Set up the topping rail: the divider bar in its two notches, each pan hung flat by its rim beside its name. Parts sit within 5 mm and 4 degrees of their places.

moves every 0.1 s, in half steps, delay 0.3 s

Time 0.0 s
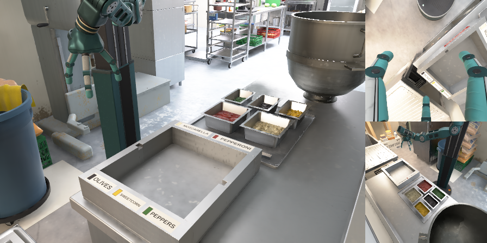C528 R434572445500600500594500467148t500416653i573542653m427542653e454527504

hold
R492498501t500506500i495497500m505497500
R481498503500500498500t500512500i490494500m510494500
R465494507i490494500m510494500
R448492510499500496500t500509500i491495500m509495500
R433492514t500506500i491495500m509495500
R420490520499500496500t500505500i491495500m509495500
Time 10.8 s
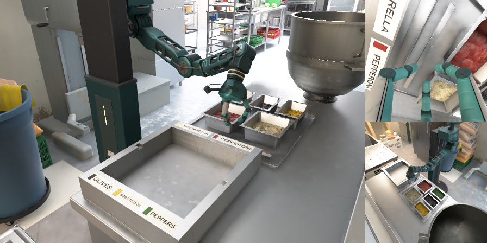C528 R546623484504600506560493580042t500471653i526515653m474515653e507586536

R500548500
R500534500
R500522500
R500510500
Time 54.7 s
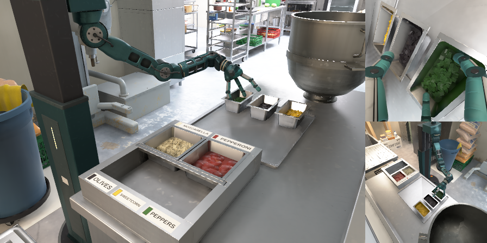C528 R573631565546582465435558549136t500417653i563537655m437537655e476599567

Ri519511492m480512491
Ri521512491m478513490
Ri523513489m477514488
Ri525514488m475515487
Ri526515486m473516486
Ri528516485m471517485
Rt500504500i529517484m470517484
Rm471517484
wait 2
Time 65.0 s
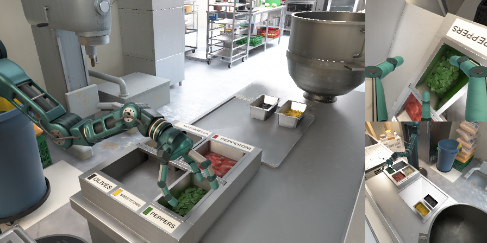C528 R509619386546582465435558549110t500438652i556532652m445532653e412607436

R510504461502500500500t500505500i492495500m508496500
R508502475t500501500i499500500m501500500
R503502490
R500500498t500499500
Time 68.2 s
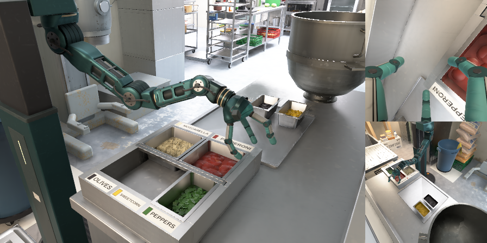C528 R557617433546582466434557550104t500439652i552530652m448530653e461597487

B572500501
B571500501
B569500502
B568500502
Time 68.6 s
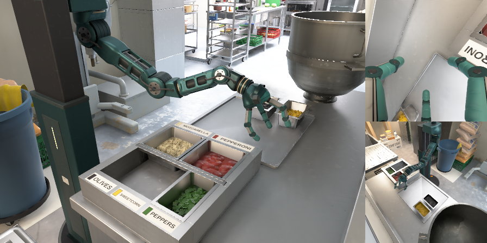C528 R576617459546582466434557549104t500439652i552530652m448530653e480597513

B565500501
B562500501
B558500501
B553500501
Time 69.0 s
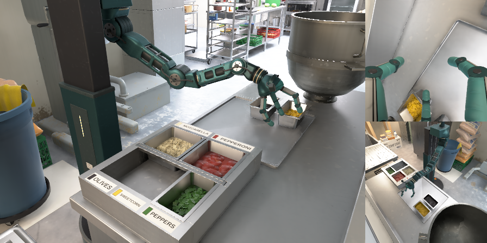C528 R595617485546582467434557549104t500439652i552530652m448530653e498597538

B549500501
B545500501
B540500500
B535500500
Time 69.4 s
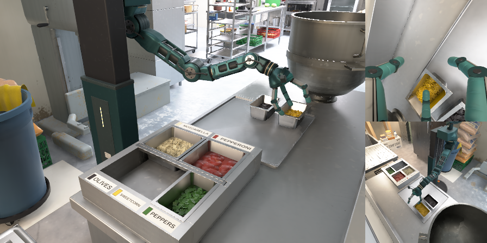C528 R611617506546582467434557549104t500439652i552530652m448530653e514597559

B530500500
B524500500
B517500500
B511500500
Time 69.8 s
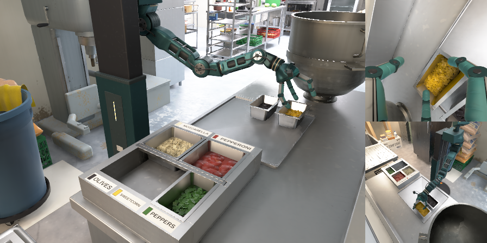C528 R622617521546582467434557549104t500439652i552530652m448530653e525597574

B505500500
hold
hold
R498514490
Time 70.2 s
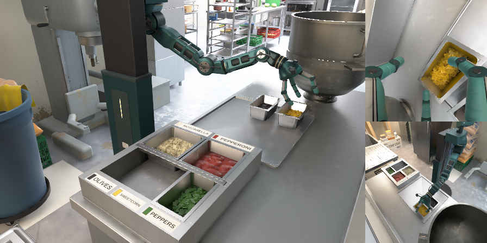C528 R627617528546582467434557549104t500439652i552530652m448530653e529597580

R498526484498502500500
R500524486
R501512492
hold
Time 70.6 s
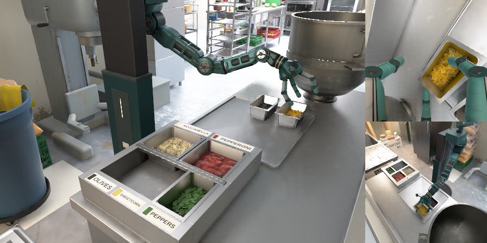C528 R626618527546582467434557549104t500439652i552530652m448530653e529597580

R498500500
hold
hold
hold
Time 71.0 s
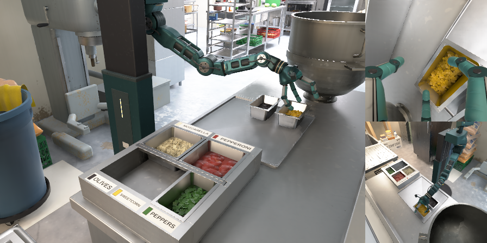C528 R626621525546582466434557549104t500439652i552530652m448530653e529597579

hold
R502500502
hold
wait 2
R500518502500502500500t500496500i505503500m496502500
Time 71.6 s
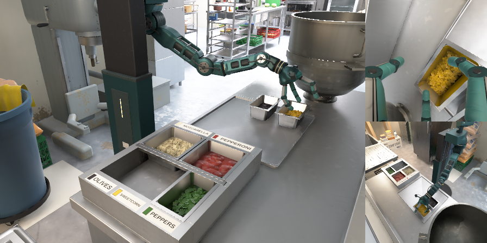C528 R626621525546582466434557549104t500439652i552530652m448530653e529597579

R500538502t500490500i509505500m491505500
R500544502t500484500i513508500m487508500
R500538500t500482500i515509500m484509500
R500528500t500489501i513508500m487508500
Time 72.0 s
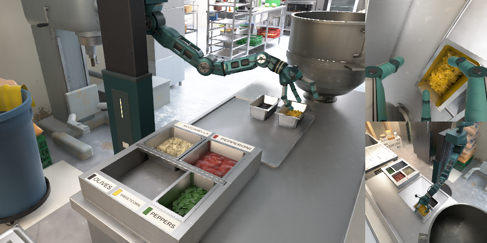C528 R627623525546582466435557549106t500439652i553530652m447530653e529597580

R498518500t500493501m490506499
R500516500t500495500i511506498m488507497
Rt500497499i513508496m486508495
R500510500t500499499i515509494m484509493
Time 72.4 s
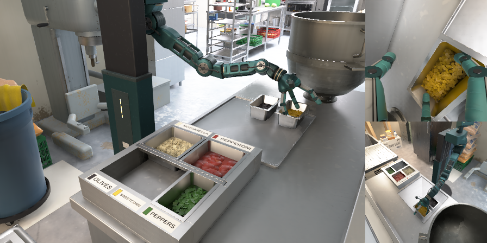C528 R627630525546582465435558549136t500419653i564537654m436537655e528598580

Ri517510492m482510492
Ri519511491m480512491
Ri521512490m478513490
Ri522513490m476514489
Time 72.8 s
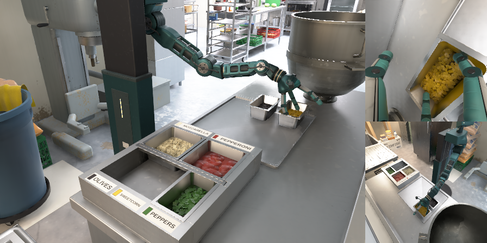C528 R627631525546582465435558549138t500415652i564537657m437536656e528598580

Ri524514488m475515487
Ri526515487m473515486
Ri528516485m472516484
Rt500502500m471517484
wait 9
R500504500
R500498500
R500486500
R500472500
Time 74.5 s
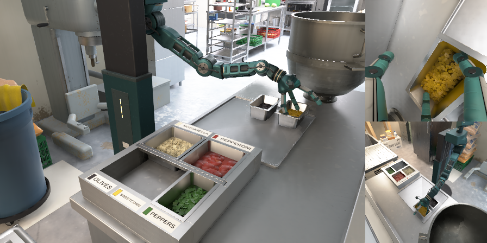C528 R626631525546582465435558549136t500418652i563537656m437537656e528598580

R500450500
R498434502
R498422502
R495418507
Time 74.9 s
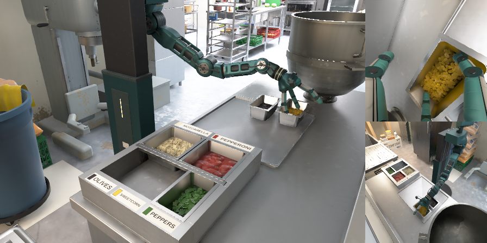C528 R627628525545582465435557550136t500418652i563537656m436537656e528598580

R481426532
R465440559
R452462580
R446480589
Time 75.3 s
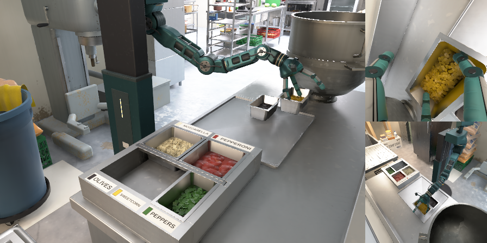C528 R626612526546582465435558549136t500418652i563537656m436537656e530596580

R446494589500498502500
R449500585
R454502576
R460502565502500500500
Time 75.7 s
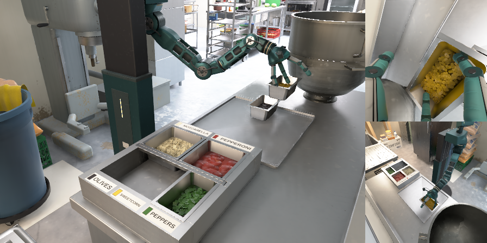C528 R615604544546581465435558549136t500417652i563537656m436537656e527604587

R470502548
R481502532
R490502515
hold
